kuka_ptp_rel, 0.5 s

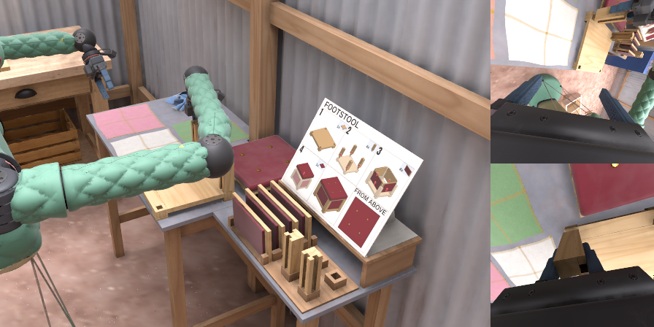R joints 89 10 -88 84 88 -91 77, 793 177 141, 1 0 -100, -5 -100 0, 40. L joints 83 94 -75 124 -54 70 -151, 550 437 251, 13 -64 -76, -1 -77 64, 110. Torso joints 593. Base. Camera 69 -1431 1103, 42 74 -53, 87 -49 1

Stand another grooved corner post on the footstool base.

R: PTP_REL {A1 -0.77, A2 -0.01, A3 -0.34, A4 0.00, A5 -0.71, A6 0.55, A7 0.00}
R: GRIP(29.8)
